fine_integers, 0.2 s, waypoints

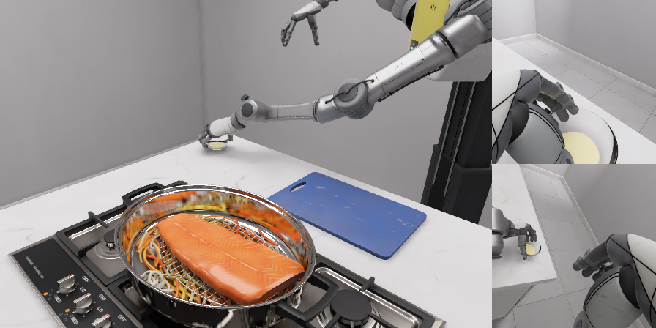R 499 -203 374, 0 0 -100, 100 0 0, 104, tips 9 -10 133, 25 112 135, 7 113 135, -11 113 131. L 827 -83 30, 16 -62 -77, -97 -24 0, 88, tips 9 8 133, 25 -96 135, 7 -96 135, -11 -91 131. Camera 745 1274 578, -2 -90 -44, -100 2 1
49879,-20338,37376,-22201,-22204,20,10370,876,-996,13308,2489,11224,13492,652,11268,13535,-1139,11307,13135,82747,-8311,3021,20619,-16112,7476,8794,907,788,13339,2507,-9642,13497,651,-9610,13493,-1140,-9142,13135

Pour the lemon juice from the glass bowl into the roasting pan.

49876,-20343,37372,-22211,-22213,20,10370,877,-993,13308,2491,11221,13493,655,11266,13535,-1140,11305,13136,82758,-8320,3016,20619,-16115,7484,7294,877,-779,13627,2431,-8568,13486,646,-9095,13456,-1144,-8991,13136
